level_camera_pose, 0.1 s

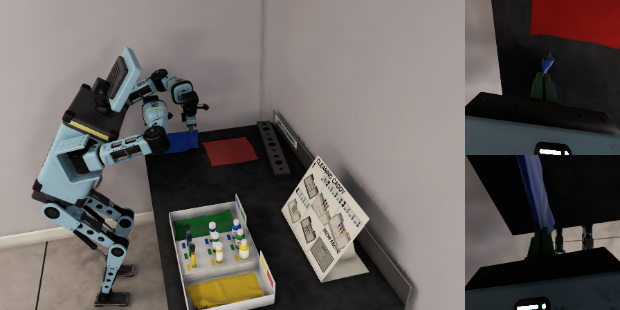R -419 1080 1961, -6 97 24, 17 25 -95, 2. L -236 1078 1995, -5 97 25, 17 26 -95, 2. Base. Camera 1216, -1 53 85, 100 2 0
R395770740494597524517525405002 L441770749495597525517526405002 B500500500

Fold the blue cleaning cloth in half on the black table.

R395769741494596526517527405003 L441768750494596527517527405003
